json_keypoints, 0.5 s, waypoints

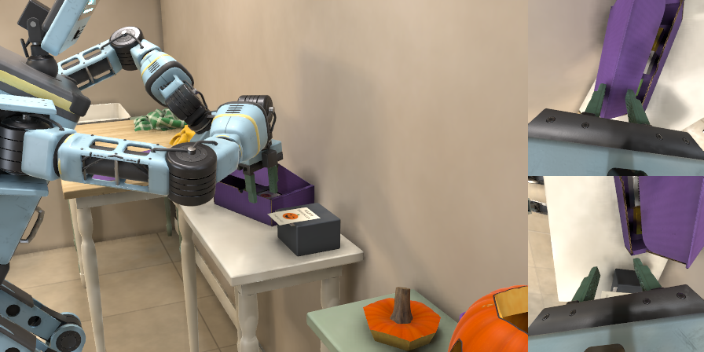R 594 -196 103, 9 4 -100, 92 38 10, 60. L 590 -3 148, 64 5 -77, -72 -30 -62, 36. Base. Camera 88 -1473 584, 35 88 -30, 93 -38 -2
{"right": {"points": [583.6, -200.8, 222.4, 557.3, -211.4, 99.1, 631.1, -181.3, 106.8]}, "left": {"points": [512.8, -9.5, 239.9, 569.4, -11.9, 130.4, 609.8, 4.9, 165.2]}, "base": [0.0, 0.0, 0.000]}

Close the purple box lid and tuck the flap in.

{"right": {"points": [604.6, -212.1, 226.9, 568.1, -226.7, 106.7, 642.4, -196.5, 107.2]}, "left": {"points": [528.3, -28.4, 225.8, 568.0, -15.5, 109.5, 613.4, 3.3, 142.1]}, "base": [-0.1, 0.0, 0.000]}
